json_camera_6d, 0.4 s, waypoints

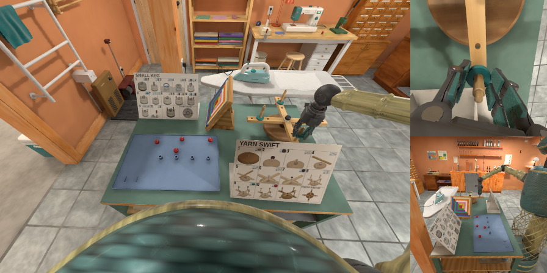R 496 -19 805, 0 64 76, 92 31 -26, 39. Base. Head 3 50. Camera 1564, 0 -64 -77
{"arm": {"position": [0.496, -0.019, 0.805], "rotation": [0.399, -0.700, 0.592, 0.917, 0.306, -0.257], "gripper": 0.039}, "base": [0.000, 0.000, 0.000], "head": [0.057, 0.875]}

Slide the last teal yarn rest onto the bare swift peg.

{"arm": {"position": [0.496, 0.005, 0.834], "rotation": [0.399, -0.706, 0.585, 0.917, 0.304, -0.258], "gripper": 0.031}, "base": [0.000, 0.000, 0.000], "head": [0.058, 0.875]}
